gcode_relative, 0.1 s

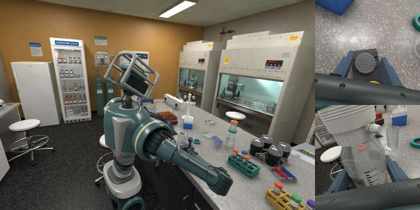R 448 0 998, 40 88 -24, 91 -42 -1, 68. L 638 297 941, 63 -33 -70, -48 -88 -2, 57. Base. Camera -267 -674 1616, 55 78 -30, 82 -57 4

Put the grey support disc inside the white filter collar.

T1 G91 G1 X0.0 Y0.0 Z0.0 A0.0 B0.0 C0.0 S58.6
T2 G91 G1 X0.1 Y-0.2 Z-2.4
